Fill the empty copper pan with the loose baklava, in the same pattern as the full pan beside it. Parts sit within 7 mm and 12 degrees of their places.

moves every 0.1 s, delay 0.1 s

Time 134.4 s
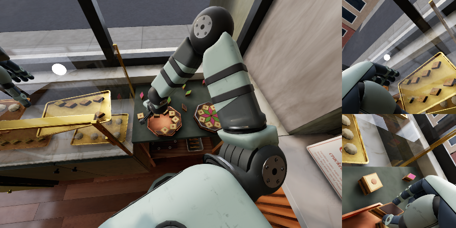C558 R472645335500600500443500582010t513523605i513555606m505537557r492534552e523538320 L411560300501600500550500414081t513510603i518411604m503411605r489410602e413513212 E470558

R500501499501496500500
R501503499503494499500
R502507498502494499500
R502509497
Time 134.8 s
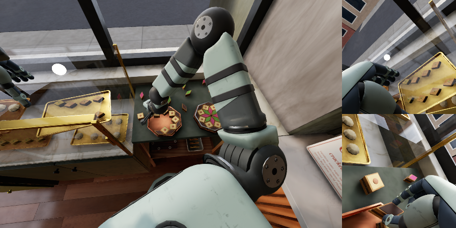C558 R472646335500600502440499580010t513523605i513555606m505537557r492534552e523539321 L411560300500600500550500414081t513510603i518411604m503411605r489410602e413513212 E470558

R502510498
R501511499
R500509501500502501500
R501507502500504501500
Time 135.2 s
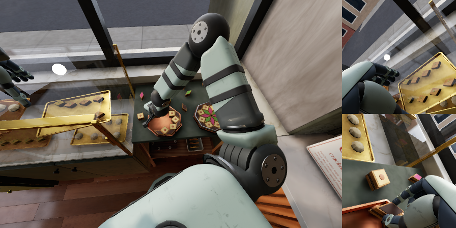C558 R472650334500600502438499578010t513523605i513555606m505537557r492534552e522542323 L411560300500600500550500414081t513510603i518411604m503411605r489410602e413513212 E470558

R501503502500504500500
R501502501500503500500t500504499i500496499r500501499
Rt500501500i500499500r500500499
Rt500499500i500501500r500499500
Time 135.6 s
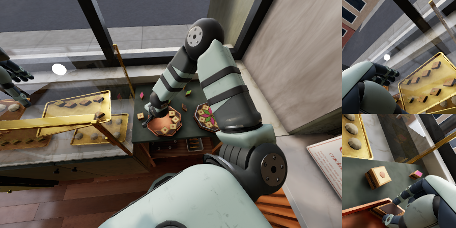C558 R472653335500600502442499581010t513523605i513555606m505537557r492534552e520544323 L411560300500600500550500414081t513510603i518411604m503411605r489410602e413513212 E470558

Rr500499501
Rt500499500i500501500r500500501
Rt500499500i500501500
Rt500497500i500503500
Rt500495500i500505500m500500502r500500501
